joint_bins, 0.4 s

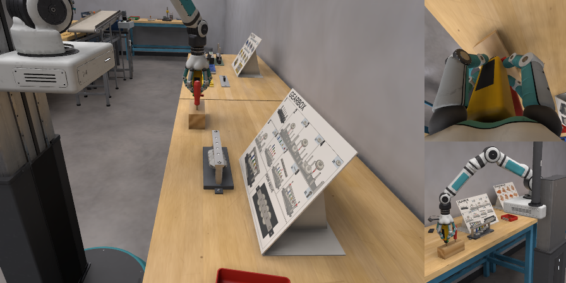R joints -52 51 85 1 42 135, 436 489 1004, 1 3 -100, 11 -99 -3, 51, tips 0 -34 147, 30 -4 145, 12 29 144, -22 27 145, -31 -13 147. Torso joints 866. Base. Camera 481 -791 1372, 2 90 -44, 100 -1 3

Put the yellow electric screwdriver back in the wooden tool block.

128 103 132 128 149 129 127 128 122 128 135 123 129 135 133 129 125 134 129 122 127 128 128 128 128 128
